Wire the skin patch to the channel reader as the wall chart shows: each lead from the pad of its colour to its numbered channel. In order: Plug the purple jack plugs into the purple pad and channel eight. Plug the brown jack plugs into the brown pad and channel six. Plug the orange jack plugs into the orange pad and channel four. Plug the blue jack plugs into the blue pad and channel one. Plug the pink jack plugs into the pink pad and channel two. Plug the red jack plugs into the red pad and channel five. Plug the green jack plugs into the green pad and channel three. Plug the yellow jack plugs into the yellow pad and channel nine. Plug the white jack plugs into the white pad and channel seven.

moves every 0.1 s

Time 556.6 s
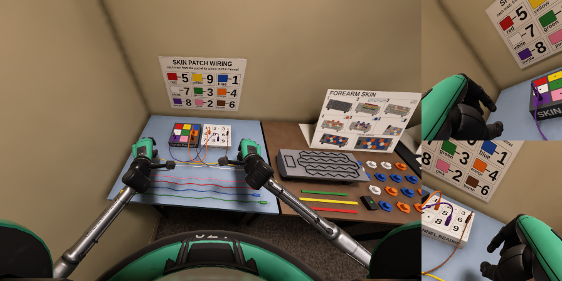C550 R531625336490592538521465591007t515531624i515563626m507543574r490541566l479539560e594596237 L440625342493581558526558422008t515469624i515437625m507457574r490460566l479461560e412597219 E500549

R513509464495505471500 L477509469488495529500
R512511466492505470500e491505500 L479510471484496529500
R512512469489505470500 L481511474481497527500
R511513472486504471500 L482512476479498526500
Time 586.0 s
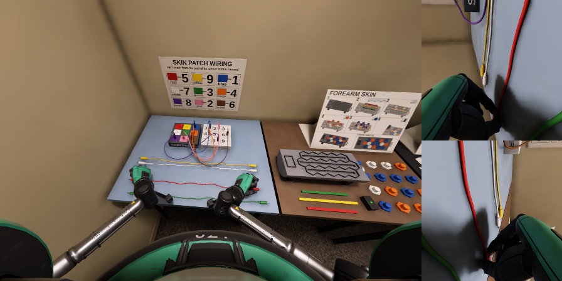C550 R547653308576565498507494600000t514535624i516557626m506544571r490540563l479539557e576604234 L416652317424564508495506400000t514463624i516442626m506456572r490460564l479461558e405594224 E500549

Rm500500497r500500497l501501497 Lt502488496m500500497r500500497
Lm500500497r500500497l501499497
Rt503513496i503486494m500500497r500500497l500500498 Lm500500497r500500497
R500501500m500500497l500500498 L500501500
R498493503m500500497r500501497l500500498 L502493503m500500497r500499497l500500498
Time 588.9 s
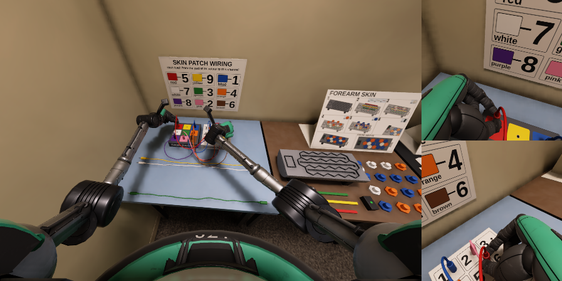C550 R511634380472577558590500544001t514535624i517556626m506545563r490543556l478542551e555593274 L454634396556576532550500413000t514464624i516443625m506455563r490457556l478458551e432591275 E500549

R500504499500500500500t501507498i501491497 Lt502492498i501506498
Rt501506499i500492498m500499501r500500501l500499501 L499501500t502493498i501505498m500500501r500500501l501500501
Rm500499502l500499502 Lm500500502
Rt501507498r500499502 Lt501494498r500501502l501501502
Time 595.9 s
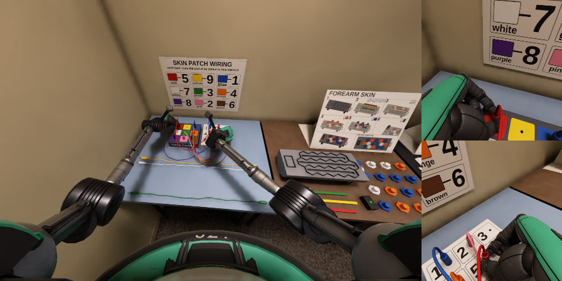C550 R511641381470577556590502544000t516536625i517555627m506545563r489543556l478542551e553593275 L454640397552578535550505414000t515464624i517443626m506456572r490460564l479461558e432590276 E500549

L500506501t502479492m500500497r500500497l501500497
L500508501i503523490m500500497
L499511501m500500497r500500497l500500498
L499514500m500500497r500499497l500500498
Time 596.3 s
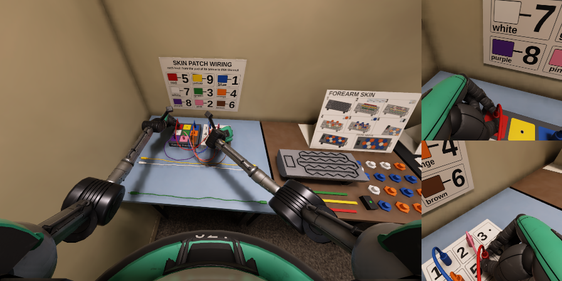C550 R511641381470577557590502544000t516536625i517555627m506545563r489543556l478542551e553593275 L454641397552578535550506414000t516464624i516444625m506456568r490460561l479461555e432590277 E500549

L500515500
L500513500m500500497r500499498l500499498
hold
Lm500500497r500499498
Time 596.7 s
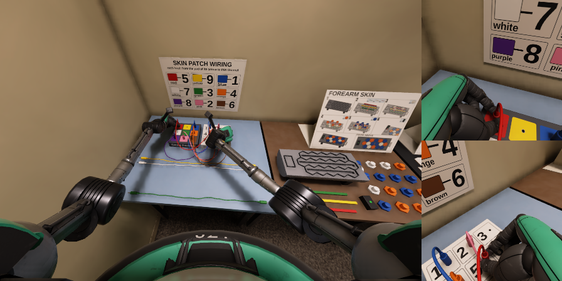C550 R511641381470577557590502544000t516536625i517555627m506545563r489543556l478542551e553593275 L454642398552577536550506414000t516464624i516444625m506456565r490459557l479460552e432590278 E500549

hold
Lm500499498r500499499l500499499
R501510500t502524491i504475489r500499500 L500510499t500487496i502514495m500499499
R501507500t501515495i502485494m500499504r501498503l501499503 L500507499t500498499i500502499m500500501l500500501
R501504500t500502498i500501498m500498507r500498507l501497505 L500504500t500501500i500499500r500501501l500501501
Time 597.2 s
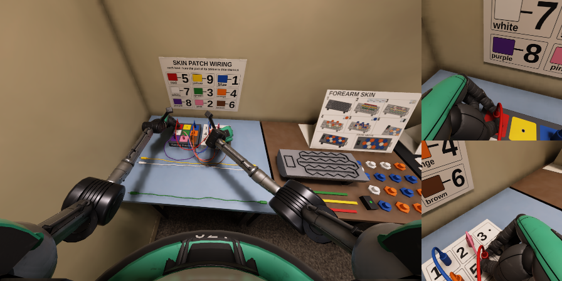C550 R512641380470577556590503544000t516535625i516556626m507544565r490542558l478541552e553593275 L454642397552578535550505414001t517465624i516442626m506455564r490458557l478460552e432590277 E500549

R500501500t499496499i499508499m500501508l501499506 L500502500t500502500i500499500
R501499500t499495500i499508499m500501506l500499503 L500498500t500502500i500499500
R502498498t498495500i498507499m500501505r500500502l500500502 L498497498t500502500i500498500
R503495495i499502500m499500504r500500502l500500502 L496495497t500503500i500497499
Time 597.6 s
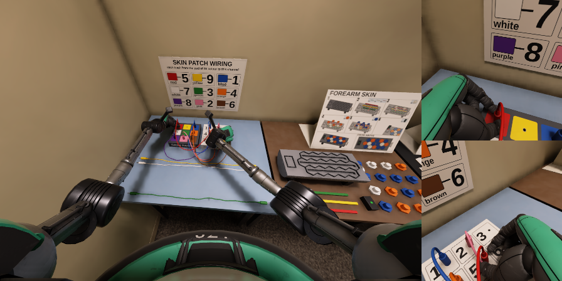C550 R512641379470578555590503544010t515530624i515564625m507545574r490541563l478539557e554593273 L453641396552578534550505414005t517468624i516440626m506456564r490459558l478460552e432590275 E500549

R504488492m499499504 L495489496t500502500
R507479487r500500502l501500502 L493483492t499500500i499497500m500501503r500500502l501500502
R512471476m500499502 L490476484t499500500m500501505r500500504l501500503
R517469464i500499500m500499500r500499501e532512476 L487473476502501503500r500501504
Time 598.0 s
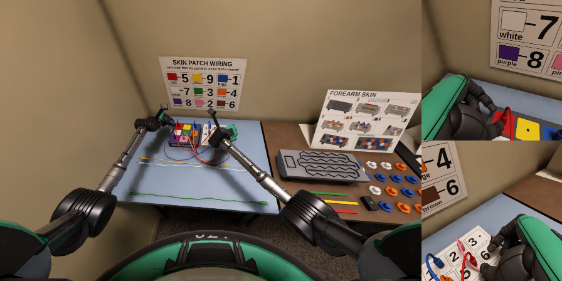C550 R516631371471578555590503544010t515529624i515564625m506543577r490541565l479539559e560596268 L450633391551579535551505414007t516469624i515437626m506457568r490459560l479460555e428593270 E500549

R523473452t500501500m500500498e538512469 L485474467505502507500r500502503
R526480445501498500500r500499501e543510461 L485479461508503512500m500500502r500501503l500500502
R527487443503493500500e550504454 L487485459509503516500m500500502
R526494448506487500500e557495452 L488490459509503520500m500500502
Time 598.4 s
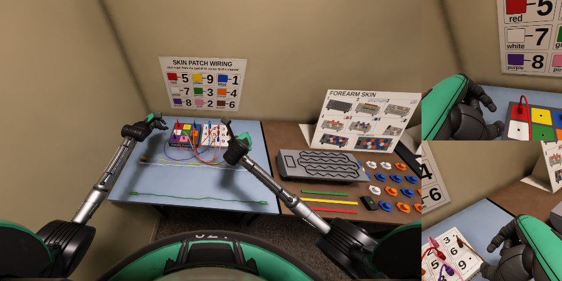C550 R527624349467576556587502550009t515530624i515563625m506544575r490540566l479539559e578600253 L443625375537583542545524414007t516469624i515437626m506457570r490461564l479460557e419598254 E500549

R522499458510479499500t500501500e564482454 L489494460507502521500m500500502r500500502l500500502
R518502466513474496500e565470461 L490496460505501522500m500500502
R517503468514473491500 L490498460503500522500m500500502r500499501
R516504465513475486500 L490501459500499522500m500500502r500499501l500501501
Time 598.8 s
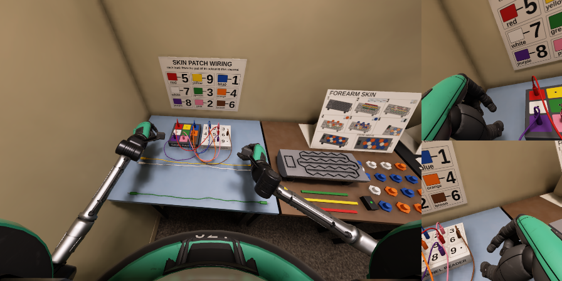C550 R534624334454570555564483575008t515531624i515563625m506544575r490540566l479539559e604589236 L437623359510587548533542416007t516469624i515437626m507457573r490460565l478460559e416600236 E500549

R515505463511478480500 L490503460498499523500e495498467
R514506463509483475500 L490504461496499523500m500499501
R513507465505490471500 L491505463493499523500
R511508468500495469500 L492507465491498523500
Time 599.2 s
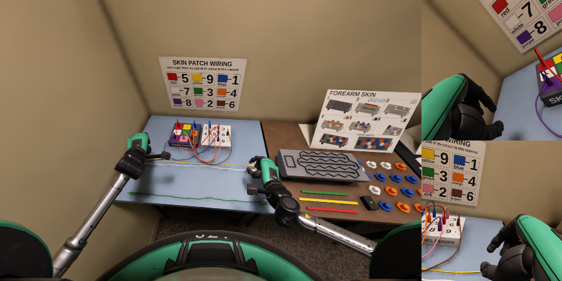C550 R541627319471579554535457583008t515531624i515563625m506544575r490540566l479539559e616577229 L432625342481589542520545413008t516469624i515437626m507456574r491460566l478461559e414599223 E500549

R510509472496499468500 L492508466490499523500
R508509475492502468500 L492509467489499522500
R506509477489503468500e487517501 L493510468487500522500
R506509480487504469500e481522504 L494511470486500522500
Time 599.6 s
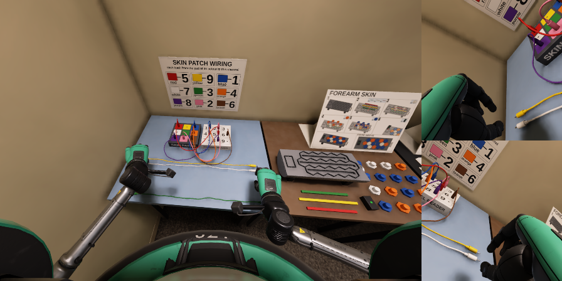C550 R546631308511589544515455588008t515531624i515563625m506544575r490540566l479539559e614579228 L428628328453584528508535407008t516469624i515437626m507456574r491460566l478461559e412597217 E500549

R505510483485505469500e476527504 L494512472485501521500
R504511485483506470500e470530506 L494513472484501520500
R503512486482506471500e467529509 L493514472483502520500
R503513487481506473500 L493517471485502518500
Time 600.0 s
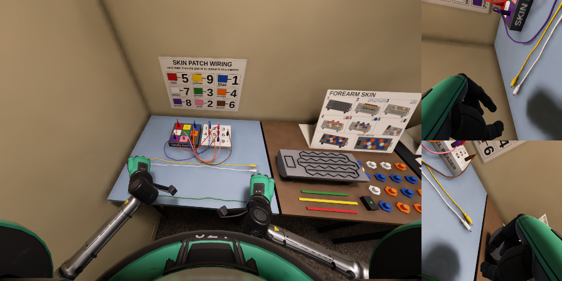C550 R549635301547585524507470595008t515531624i515563625m506544575r490540566l479539559e603591230 L425632317433573513499517402008t516469624i515437626m507456574r490460566l478461559e411596215 E500549

R503513488481506475500e466524507 L492520468488502513500
R503515488482505478500e466521497 L492523469492501508500
R504518487486504483500e471516489 L493524475
R504520488490503488500e478511486 L495522483499500501500
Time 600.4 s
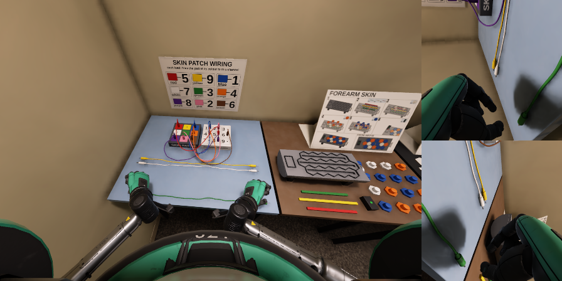C550 R552642295574567499508493599008t515531624i515563625m506544575r490540566l479539559e590599229 L421642304424564507496505400008t516469624i515437626m507456574r490460566l478461559e409593210 E500549

R503518492e485507485 L498517490
R502513496498500498500e490503486 L499512496
R501507499
hold
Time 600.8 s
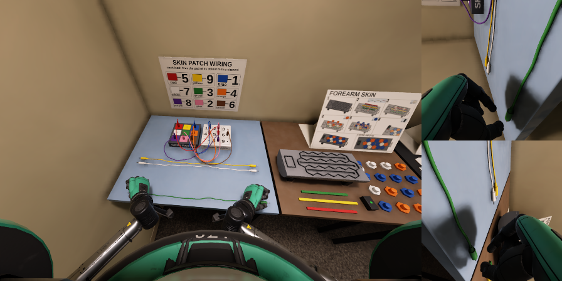C550 R553646293576565496508496600008t515531624i515563625m506544575r490540566l479539559e585601224 L421646302424564506496505400008t516469624i515437626m507456574r491460566l478461559e408592208 E500549

hold
R500500500
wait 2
L501499499
L501498498
hold
